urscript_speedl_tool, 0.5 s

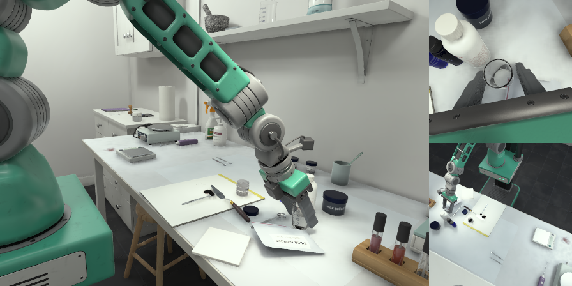R 223 313 579, 49 83 25, 45 0 -89, 57. Camera 348, 1 24 97, 100 -4 0

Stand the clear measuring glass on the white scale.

speedl(in_tool([0.001, -0.001, 0.002, 0.00, 0.00, 0.00]), a=5)
rq_move(135)
